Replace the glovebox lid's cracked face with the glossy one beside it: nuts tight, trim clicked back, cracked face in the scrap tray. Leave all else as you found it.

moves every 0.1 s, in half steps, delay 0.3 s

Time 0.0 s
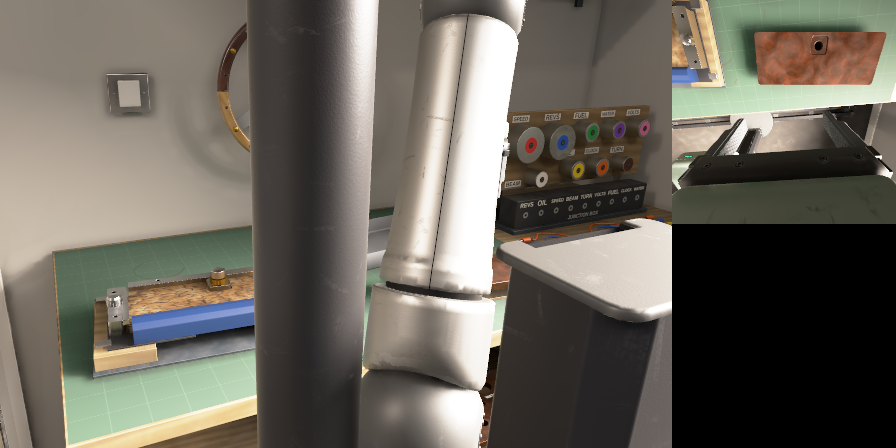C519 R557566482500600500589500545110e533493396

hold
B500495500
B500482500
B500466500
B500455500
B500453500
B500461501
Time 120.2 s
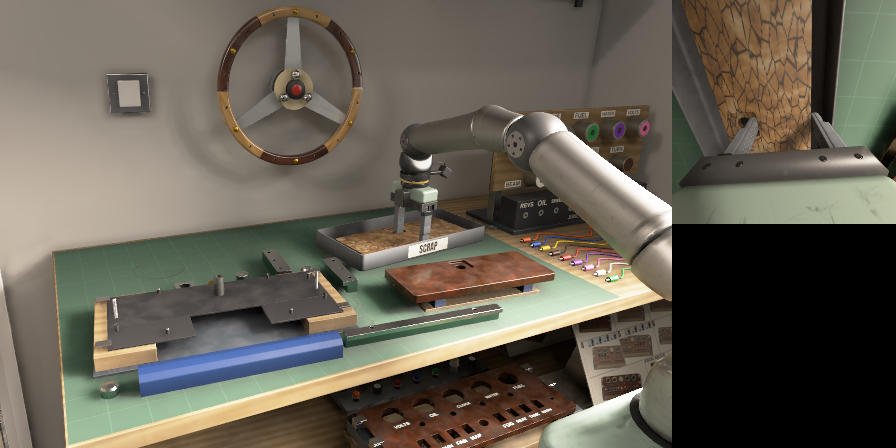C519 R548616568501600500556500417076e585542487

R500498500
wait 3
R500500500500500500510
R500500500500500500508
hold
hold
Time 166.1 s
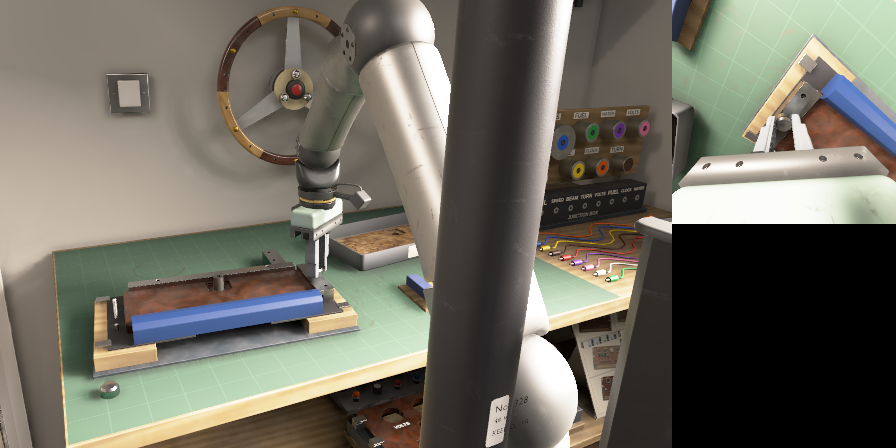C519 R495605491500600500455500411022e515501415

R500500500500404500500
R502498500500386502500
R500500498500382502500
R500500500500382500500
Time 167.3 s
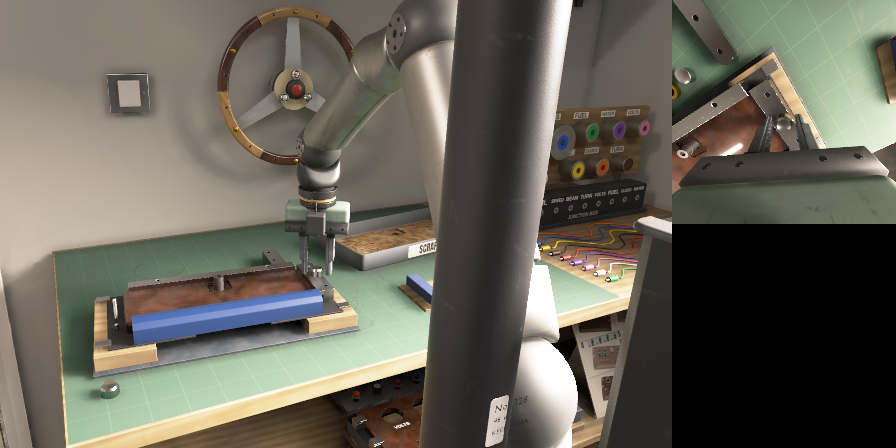C519 R495605491500600500600500505032e527501420

R500500500500384500500
R500500500500382500500
R500500500500382500500
R500500500500384500500
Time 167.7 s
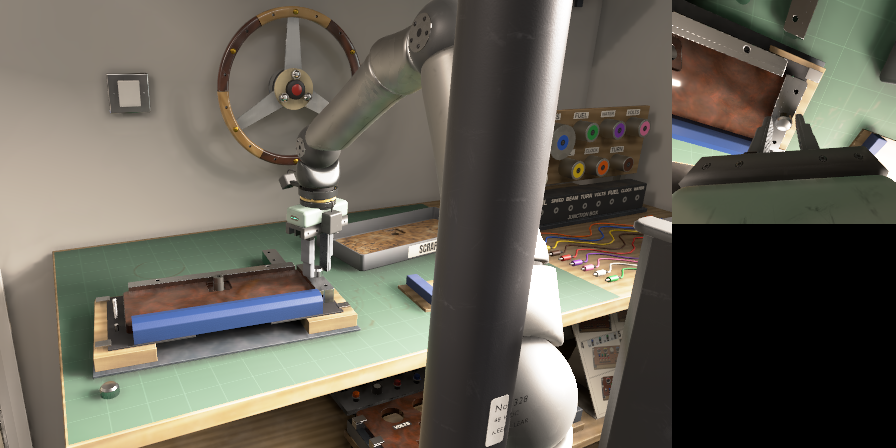C519 R495605491500600500559500581032e534502423

R500500500500384500500
R500500500500382500500e537514517
R500502500500382500500
R500500500500384502500
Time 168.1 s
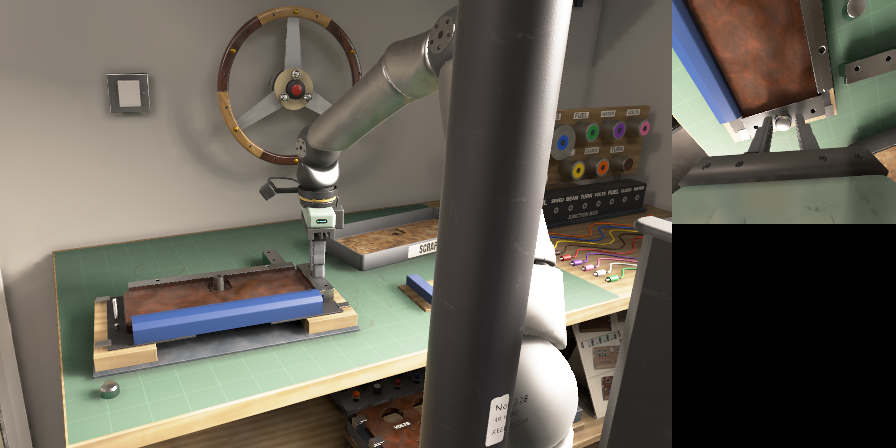C519 R495604491500600500474500596032e540503426

R498500500500392502468
R500500500500436500500
R500502500500488500500
R500502500500548500500
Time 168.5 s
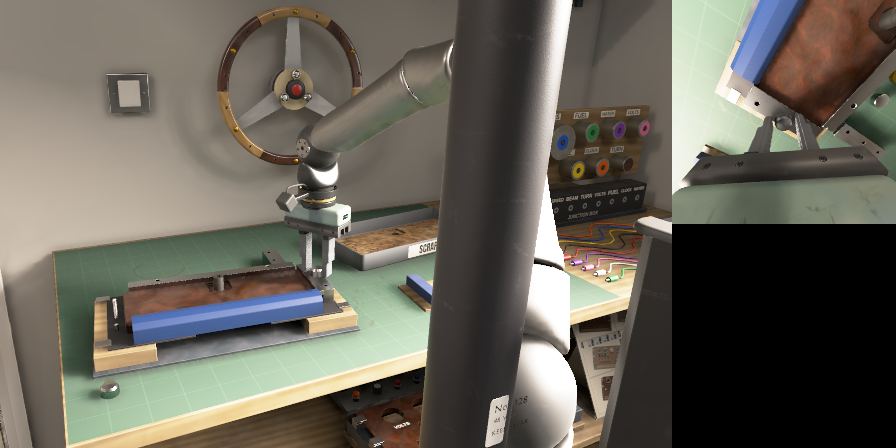C519 R494604491500600500408500540031e548507430

R500502500500596500500
R500502500500616500500
R500502500500616500500
R500502500500616500500
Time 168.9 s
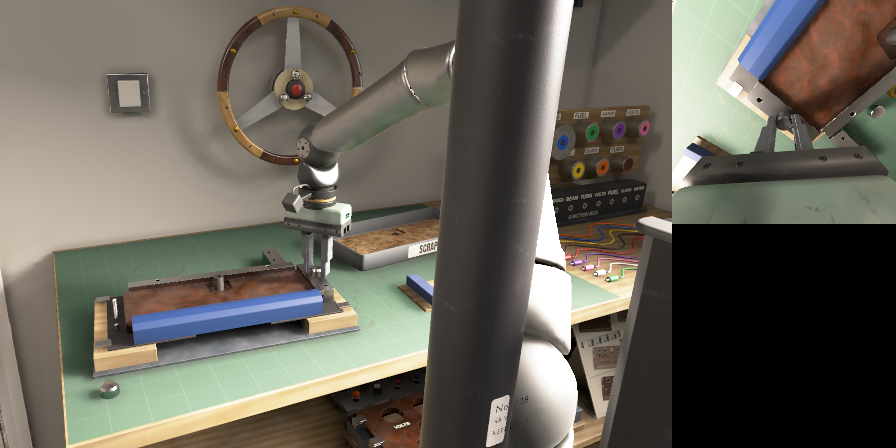C519 R495604491500600500412500547022e549507430

R500502500500618500500
R500502500500618500500
R500502502500618500500
R500502502498618500500e475496492
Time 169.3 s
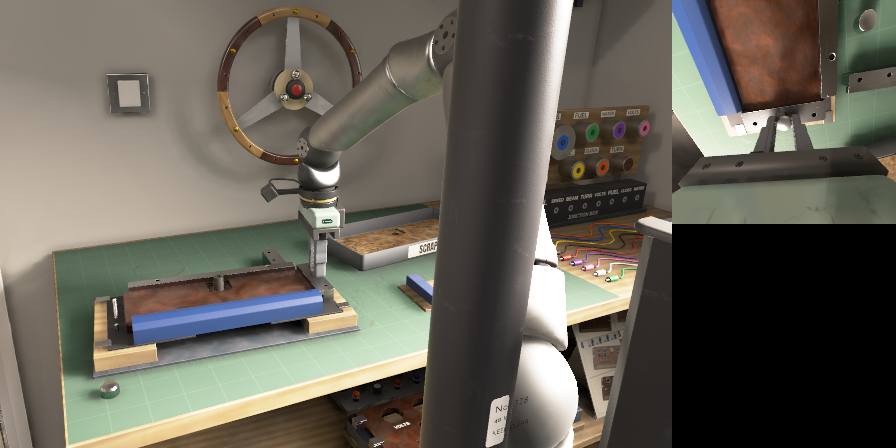C519 R495605491500600500482500598022e541503426

R500502502498616500500
R500502502500616500500
R500502502500618500500
R500502502500618500500
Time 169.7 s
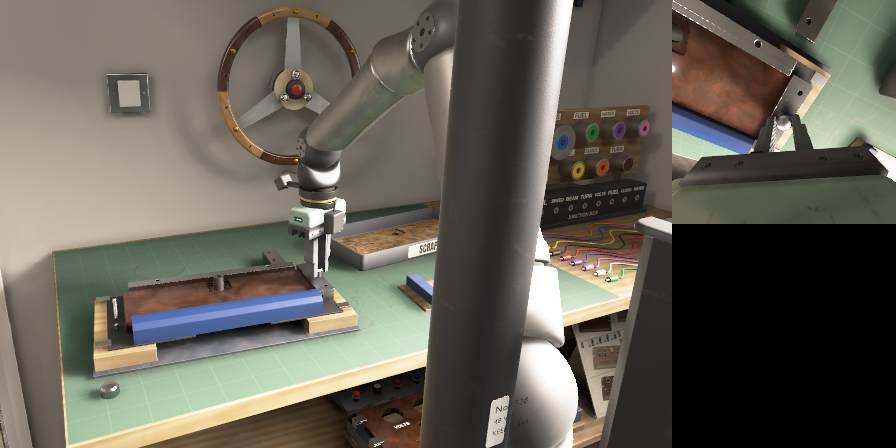C519 R495605491500600500566500575022e535502423

R500502502500616500500
R502502502500616500500
R502502502500618500500
R502502502500618500500
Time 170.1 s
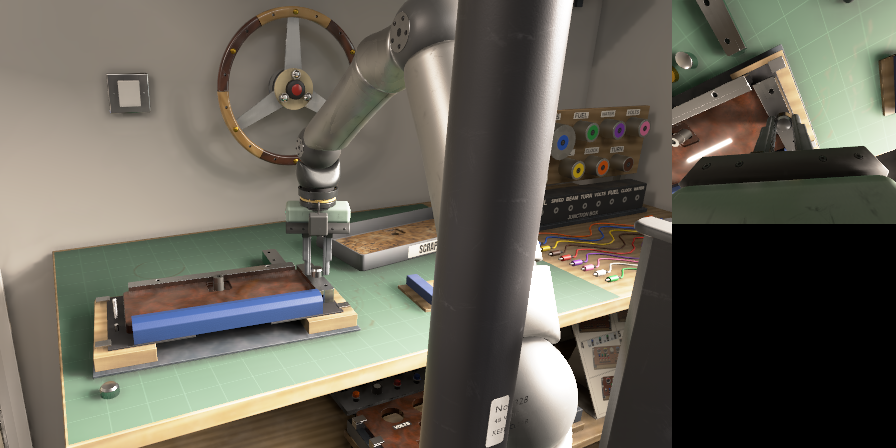C519 R494605491500600500600500495022e528501420

R502502502500616500500e479502493
R502502502500616500500
R502502502500618500500
R502502502500618500500
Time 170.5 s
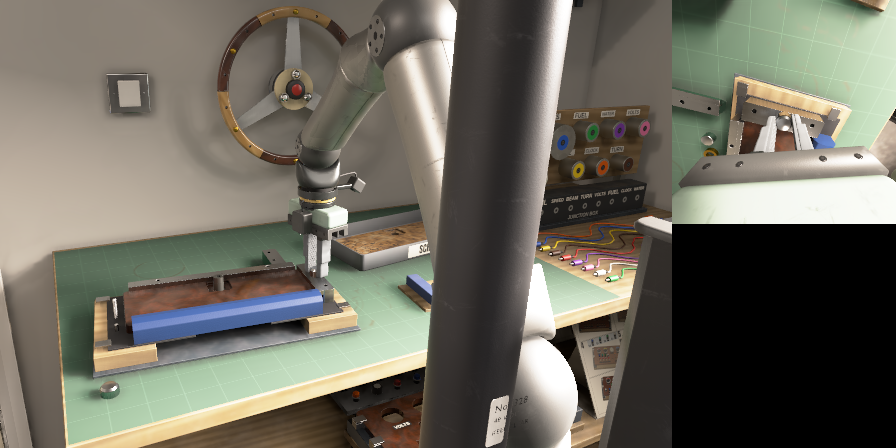C519 R494605491500600500559500419022e522500418

R502502500500608500500
R502502500500568500500
R502502500500524500500
hold
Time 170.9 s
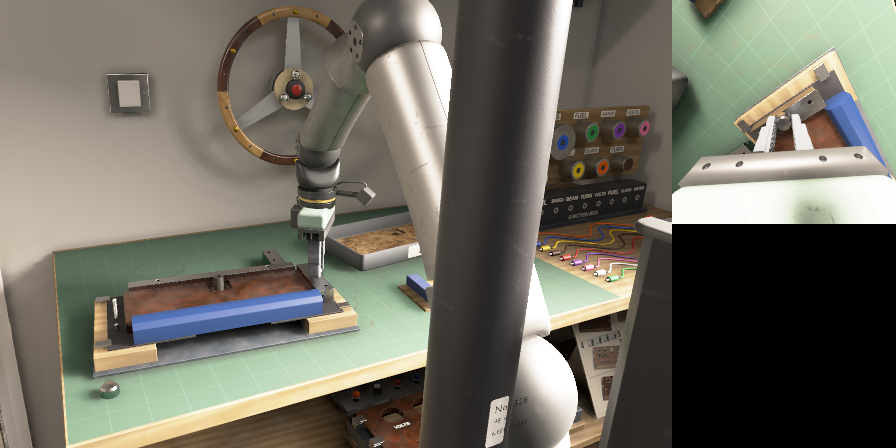C519 R494605491500600500474500403022e517501416

hold
R502502500500498500510
R502502500500488500500
R502502500500446500500
R500500500500404500500
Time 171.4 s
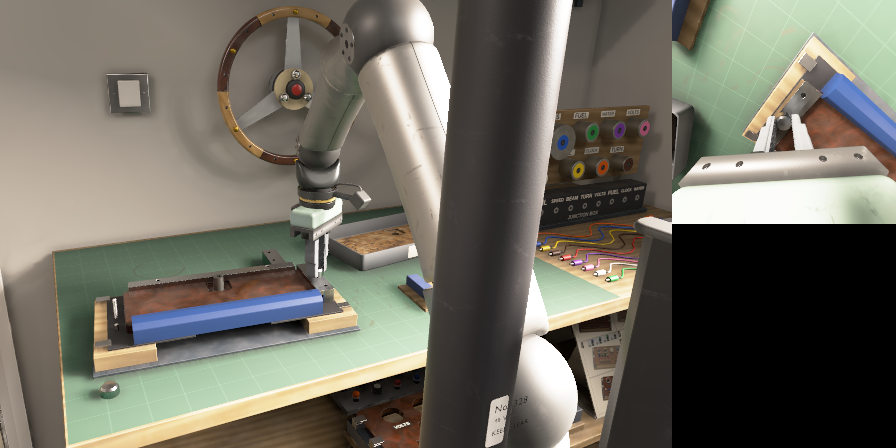C519 R494605491500600500455500411022e514501415

R500500500500386500500
R498500500500382500500
R498500500500382500500
R500500500500384500500
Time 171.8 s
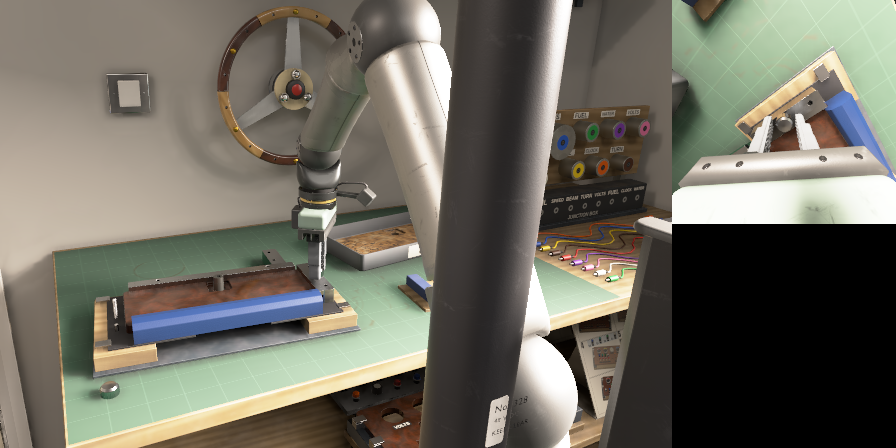C519 R495605491500600500493500400032e517501416

R502500500500384500500
R500500500500382500500e534502514
R500500500500382500500
R500500500500384500500
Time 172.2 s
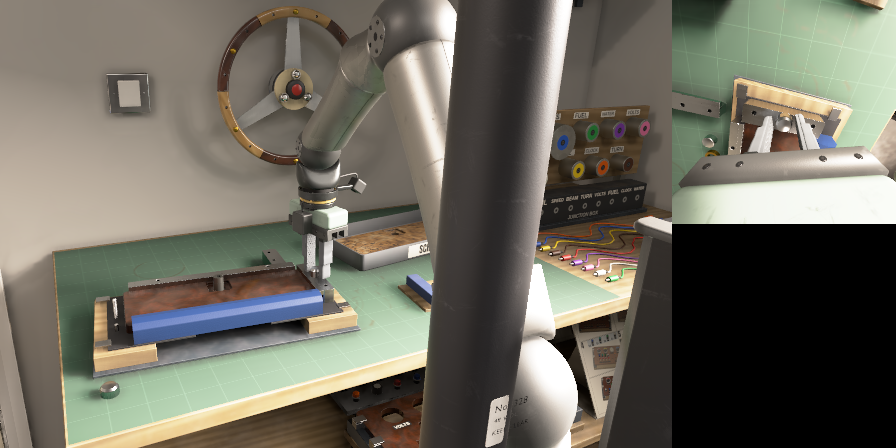C519 R495605491500600500573500432032e523501418

R498500500500384500500
R500500500500382500500
R502500500500382500500
R500500500500384500500
